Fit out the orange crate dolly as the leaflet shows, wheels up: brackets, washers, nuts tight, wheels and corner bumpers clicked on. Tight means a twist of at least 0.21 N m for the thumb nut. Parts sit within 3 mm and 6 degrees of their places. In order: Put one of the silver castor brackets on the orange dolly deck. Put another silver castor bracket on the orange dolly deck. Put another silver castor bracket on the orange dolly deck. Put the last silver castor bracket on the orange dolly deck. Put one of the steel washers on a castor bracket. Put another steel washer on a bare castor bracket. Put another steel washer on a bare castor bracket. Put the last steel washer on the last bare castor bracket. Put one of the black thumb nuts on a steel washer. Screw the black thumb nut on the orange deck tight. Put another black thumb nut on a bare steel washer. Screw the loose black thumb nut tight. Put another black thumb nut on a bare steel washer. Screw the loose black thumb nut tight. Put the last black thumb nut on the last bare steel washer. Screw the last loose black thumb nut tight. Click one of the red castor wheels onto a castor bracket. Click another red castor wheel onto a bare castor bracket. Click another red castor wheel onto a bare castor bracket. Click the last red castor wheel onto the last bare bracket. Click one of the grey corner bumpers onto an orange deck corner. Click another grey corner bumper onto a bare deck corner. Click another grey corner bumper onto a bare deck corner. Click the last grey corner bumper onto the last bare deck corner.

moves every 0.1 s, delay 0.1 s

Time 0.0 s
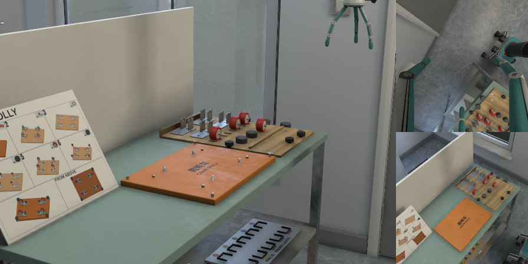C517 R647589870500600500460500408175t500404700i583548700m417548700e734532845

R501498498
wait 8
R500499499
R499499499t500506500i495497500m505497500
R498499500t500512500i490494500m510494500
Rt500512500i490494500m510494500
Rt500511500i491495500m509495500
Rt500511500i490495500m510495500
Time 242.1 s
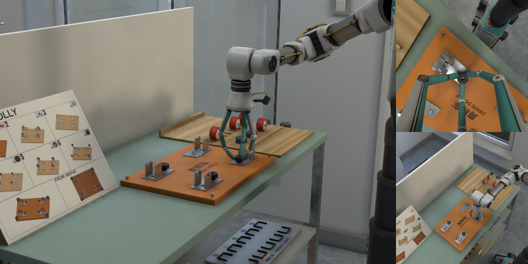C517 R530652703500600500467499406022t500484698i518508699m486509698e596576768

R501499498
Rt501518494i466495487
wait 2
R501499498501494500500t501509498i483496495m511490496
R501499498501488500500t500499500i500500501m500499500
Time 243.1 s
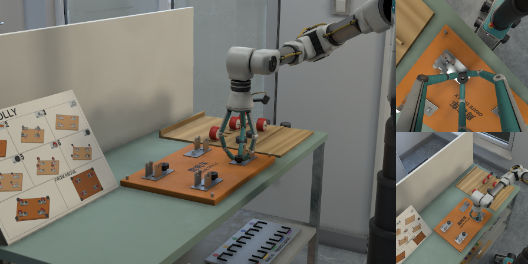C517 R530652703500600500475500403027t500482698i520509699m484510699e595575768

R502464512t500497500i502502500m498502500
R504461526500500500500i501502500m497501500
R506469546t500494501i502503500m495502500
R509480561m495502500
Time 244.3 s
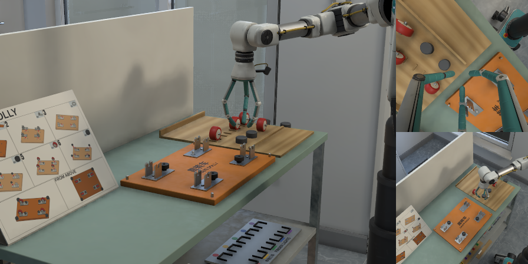C517 R535638752499600499476499403042t500473699i524513699m477514699e622557785

R510498577501500500500
R510498577
R510498577
R511498577
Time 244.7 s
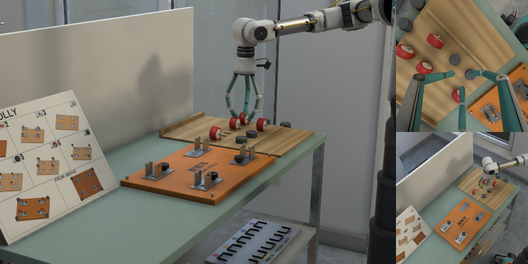C517 R538638778499600500476499403042t500473699i524513699m477514699e629552787

R511498577
R511498577
R511499577
R511499576501500500500e485502498
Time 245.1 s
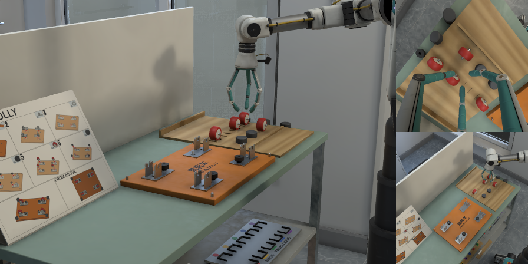C517 R540638803499600499476499403042t500473699i524513699m477514699e631551788

R511502574e477503497
R510507570
R509517557
R507527541
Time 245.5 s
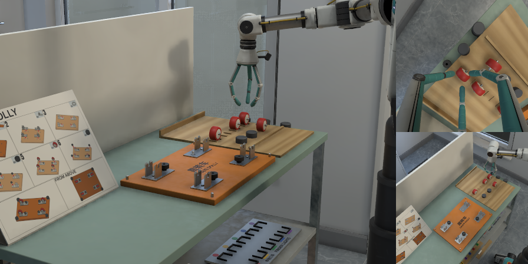C517 R543639828500600499476499403042t500473699i524513699m477514699e626552787

R505532524
R503530511
R502521503
hold
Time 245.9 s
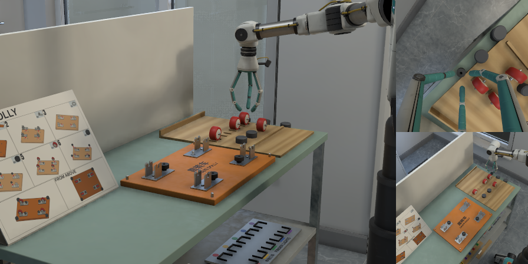C517 R544649839499600499476499403042t500473699i524513699m477514699e618556784

hold
hold
hold
hold
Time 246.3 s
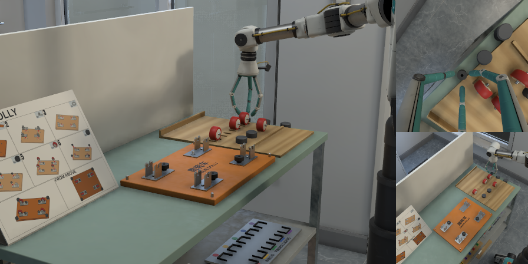C517 R544652839499600500476500403042t500473699i524513699m477514699e617558784

hold
hold
hold
R502497498
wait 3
R501504498
R502511498500500499500
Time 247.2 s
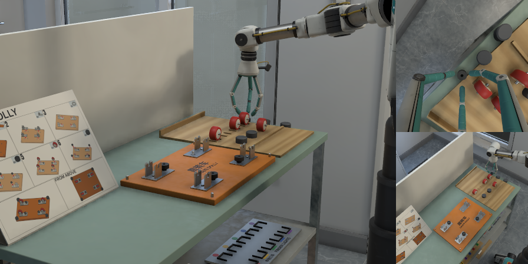C517 R544652839499600500476500403042t500473699i524513699m477514699e617558784

R502515498
R502515498
R501510497
Rt500502500i498499500m501499500
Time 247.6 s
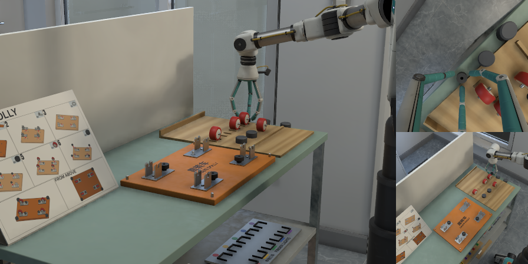C517 R545657839501600500476500403042t500473699i524513699m477514699e615560783

Rt500508500i493497500m506496500
Rt500511500i490495500m509494500
Rt500510500i491495500m509494500
Rt500502499i496498499m503498499
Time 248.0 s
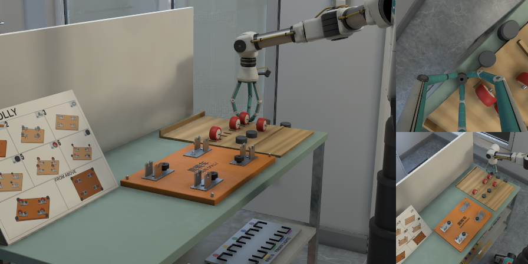C517 R545657839500600500476500403026t500481700i517510700m483510699e615560782

Rt500506497i492495496m507496497
Rt500510496i487492494m513493495
Rm512493496
Ri489493496
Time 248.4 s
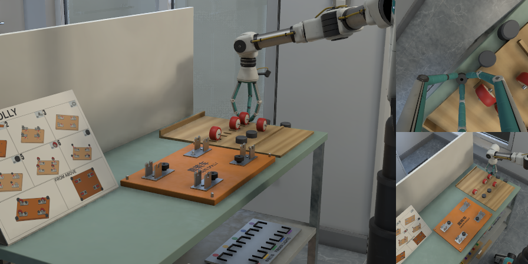C517 R545658839500600500476500403024t500482698i515509699m484510699e615560782

hold
R501496498
R501486498
R501474498
R500459495500498500500
R498451489500496500500
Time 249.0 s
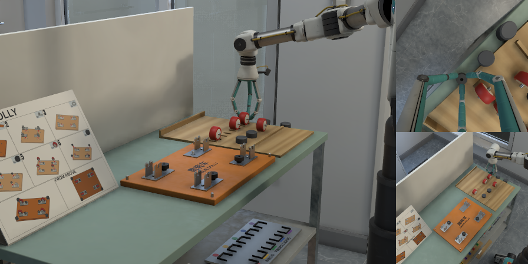C517 R544655839500600500476500403024t500482698i515509699m484510699e616559783

R492453476500490500500
R485459462500484500500e511485505
R479472447500477500500e507489504
R475482437499473500500
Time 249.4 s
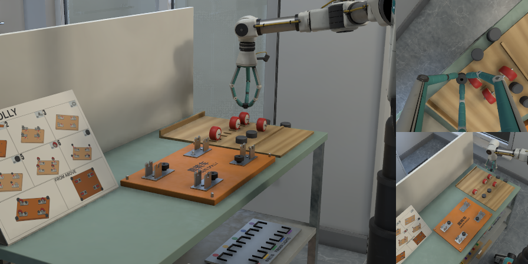C517 R542641834500600501485501401024t500482698i515509699m484510699e621554786

R473491432499470500500
R471495430499469500500
R471498428500469500500
R471498428500469500500
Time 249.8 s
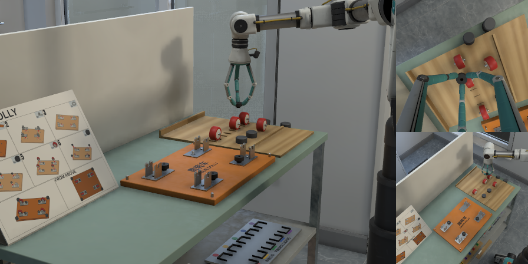C517 R533637811500600500521500402024t500482698i515509699m484510699e621553786

R471498429500469500500
R471499428499468500500e476508492
R471499429499468500500e473507491
R470499429499468500500e470508489
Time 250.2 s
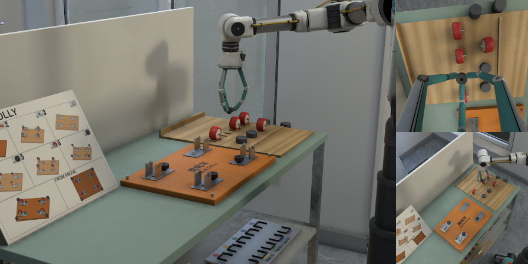C517 R525637791500600501549500413024t500482698i515509699m484510699e617555784

R470498429499469500500m511492496e469507488
R471498428499469500500
R471498429500469500500
R471498429500469501500
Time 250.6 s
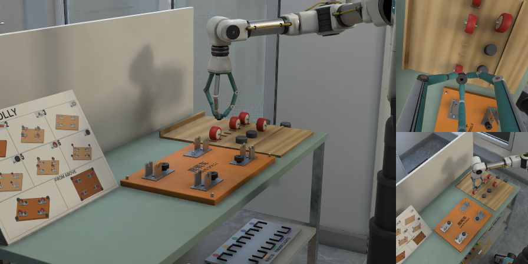C517 R515637768500600500576500435024t500482698i515509699m483509699e606557780

R471499429500469501500
R471499429500469501500
R471499429500468500500
R471500431500469500500
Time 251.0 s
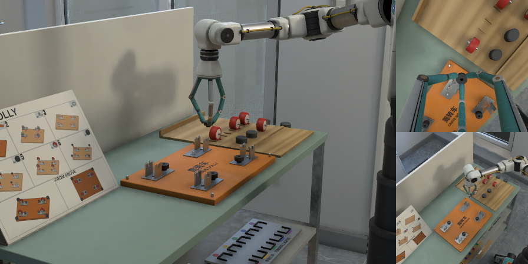C517 R506637746500600500594500465024t500482698i515509699m483509699e594560773

R475508438500473500500
R480516449500478501500e470508474
R487523466500486501500
R494525482500492501500
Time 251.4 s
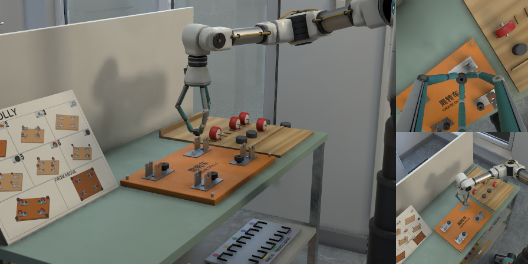C517 R498639725500600500600500495024t500482698i515509699m483509699e582563763

R498519493
hold
Ri490492497m512493496
hold
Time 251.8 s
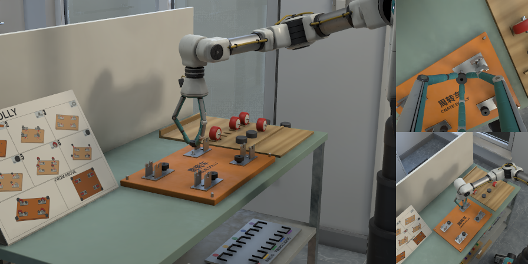C517 R496646721500600500600500502024t500482698i515509699m483509699e579565760

R501499499500500500500
hold
hold
Rt500509498i488493496m511492496
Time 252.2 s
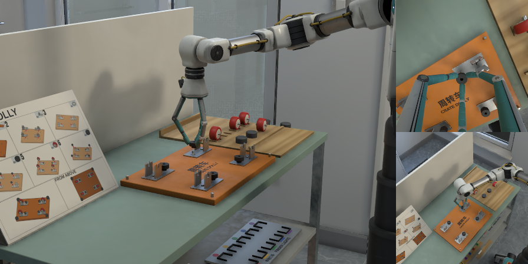C517 R496646721500600500600500502024t500482698i516509699m484510699e579565760

hold
R500499499
hold
hold
hold
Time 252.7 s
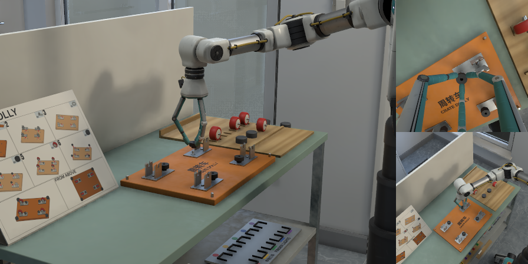C517 R496646721500600500600500502024t500482699i516509699m484509699e579565760

R500503500
R499508501
R499512501
R499512500500504500500
R500509499500524500500
